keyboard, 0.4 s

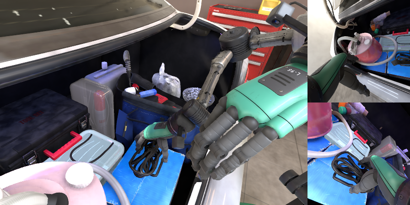R 42 487 423, 1 100 -1, -93 1 37, 77, tips 15 0 126, 21 93 126, 4 91 125, -12 90 121, -27 91 108. L 132 198 192, 0 100 0, 95 0 31, 96, tips 15 12 123, 21 -106 124, 4 -106 125, -13 -107 122, -28 -104 102. Camera 1165, 5 55 83, 100 -10 0

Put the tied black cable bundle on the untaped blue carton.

R> f39 x15
